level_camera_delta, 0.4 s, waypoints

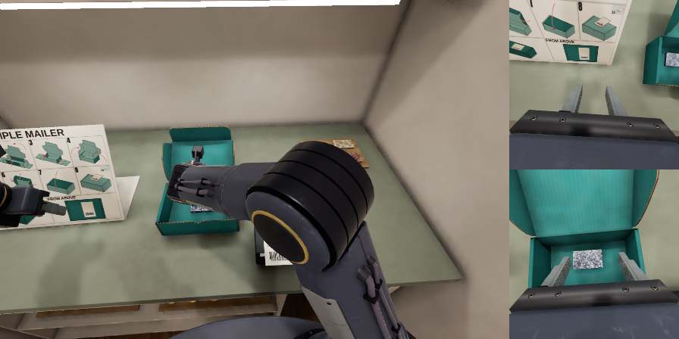R -146 539 430, -4 82 57, 100 0 7, 84. L -471 447 297, -2 91 41, 100 0 6, 40. Base. Head -4 46. Camera 1505, 0 72 69, 100 0 0

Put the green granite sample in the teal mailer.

R646495505500502500485 L500500501500500500500 B500500500
